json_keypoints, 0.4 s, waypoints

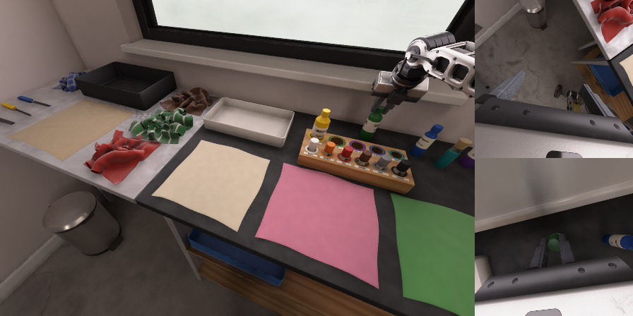R 596 -531 114, 35 -21 -91, -52 -86 0, 21. L 294 441 208, 25 5 -97, 17 -99 0, 110. Base. Head -8 45. Camera 121 -11 437, 70 -10 -71, -14 -99 0
{"right": {"points": [553.8, -505.6, 223.3, 606.6, -513.7, 113.9, 585.3, -548.8, 113.9]}, "left": {"points": [263.6, 435.2, 323.7, 305.2, 376.7, 207.6, 283.1, 504.8, 207.9]}, "base": [0.0, 0.0, 0.000], "head": [-0.138, 0.786]}

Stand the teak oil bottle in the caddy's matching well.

{"right": {"points": [553.7, -505.6, 241.8, 605.2, -515.7, 132.4, 586.5, -546.6, 132.4]}, "base": [0.1, 0.0, 0.000]}
